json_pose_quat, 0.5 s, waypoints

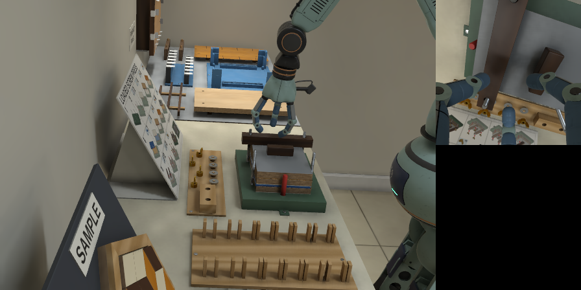R 436 -65 140, 9 -8 -99, 9 99 -7, 50, tips 0 -34 147, 28 17 146, -28 17 146. Base. Camera 454 1325 671, 8 -91 -40, -99 -12 7
{"arm": {"position": [0.436, -0.065, 0.140], "rotation": [0.049, 0.046, 0.997, -0.036], "gripper": 0.050, "thumb": [0.000, -0.034, 0.147], "index": [0.028, 0.017, 0.146], "middle": [-0.028, 0.017, 0.146]}, "base": [0.000, 0.000, 0.000]}

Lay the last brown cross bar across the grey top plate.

{"arm": {"position": [0.535, 0.025, 0.143], "rotation": [0.144, 0.367, 0.918, 0.047], "gripper": 0.051, "index": [0.029, 0.017, 0.146], "middle": [-0.029, 0.017, 0.146]}}
